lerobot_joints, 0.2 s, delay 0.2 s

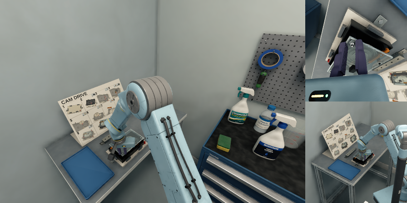R joints -9 34 9 110 -19 43 30, 523 131 73, 0 0 -100, 31 95 0, 17. Torso joints 523. Base. Camera 23 151 682, 79 -31 -53, -37 -93 0
{"j1.pos": -9.1, "j2.pos": 33.8, "j3.pos": 9.0, "j4.pos": 109.8, "j5.pos": -19.4, "j6.pos": 42.8, "j7.pos": 30.1, "grip.pos": 23, "t1.pos": 523.0, "forward.pos": 0.0, "left.pos": 0.0, "turn_left.pos": 0.0}

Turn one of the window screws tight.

{"j1.pos": 0.5, "j2.pos": 34.7, "j3.pos": 22.0, "j4.pos": 111.0, "j5.pos": -31.5, "j6.pos": 44.1, "j7.pos": -11.5, "grip.pos": 23, "t1.pos": 523.0, "forward.pos": -0.2, "left.pos": 0.0, "turn_left.pos": 0.0}
